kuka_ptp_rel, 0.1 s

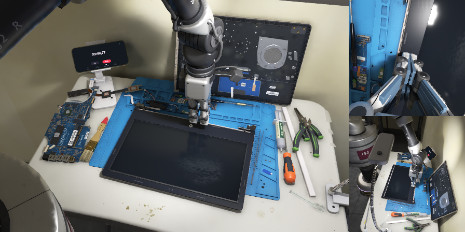R joints -16 64 82 -4 33 70, 561 146 51, 3 -3 -100, -77 -64 0, 0. Torso joints 94. Camera 177 -299 688, 38 56 -74, 82 -57 0

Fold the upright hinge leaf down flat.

PTP_REL {A1 0.71, A2 0.89, A3 -2.26, A4 -3.23, A5 0.81, A6 1.75}
GRIP(0.4)
